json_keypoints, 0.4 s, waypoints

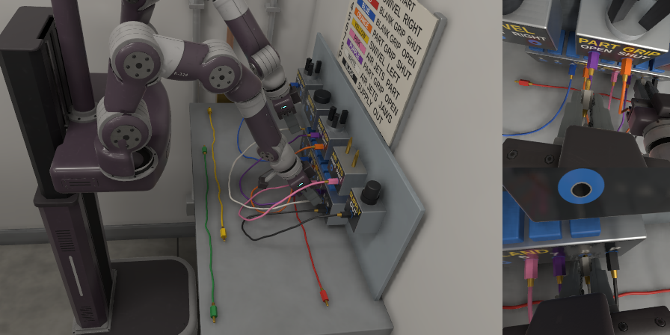R 541 -150 62, 63 -8 -77, 5 -99 14, 15. L 490 -4 201, 48 -1 -88, -1 -100 0, 15. Base. Camera 175 -955 888, 16 74 -65, 99 -13 9
{"right": {"points": [464.9, -141.3, 154.9, 539.7, -133.3, 59.8, 541.4, -167.5, 64.5]}, "left": {"points": [432.6, -3.9, 306.8, 489.7, -21.7, 201.3, 490.0, 12.8, 201.3]}, "base": [0.0, 0.0, 0.000]}

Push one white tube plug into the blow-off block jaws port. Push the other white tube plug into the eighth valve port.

{"right": {"points": [479.9, -140.8, 156.0, 556.4, -140.0, 63.0, 557.4, -160.2, 65.9]}, "left": {"points": [433.3, -3.9, 306.6, 490.2, -14.8, 201.0, 490.4, 5.7, 201.0]}, "base": [0.2, 0.0, 0.000]}
